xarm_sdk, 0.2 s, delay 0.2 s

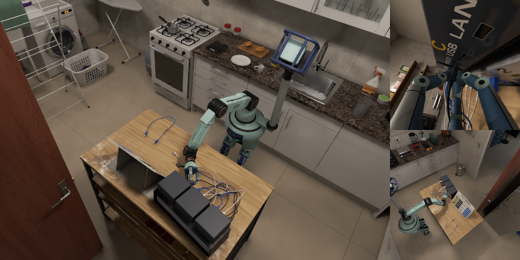R 726 103 144, 72 69 3, -10 15 -98, 5, tips 0 -16 147, 7 4 146, -3 6 142. Base. Camera 1481 641 1574, -56 -41 -72, -64 77 6
arm.set_servo_cartesian([725.8, 103.0, 144.0, -88.2, 10.1, -45.6])
arm.set_gripper_position(28)
arm.move_thumb(0.0, -16.2, 146.5)
arm.move_index(7.3, 4.0, 145.6)
arm.move_middle(-2.7, 6.0, 142.2)
base.move(0.0, 0.0, 0.0)

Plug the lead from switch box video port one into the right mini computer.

arm.set_servo_cartesian([728.1, 102.0, 144.0, -88.3, 10.1, -45.8])
arm.set_gripper_position(100)
arm.move_thumb(0.0, 7.9, 131.5)
arm.move_index(-19.8, -11.0, 122.6)
arm.move_middle(16.3, -9.0, 125.2)
base.move(0.1, 0.0, 0.0)
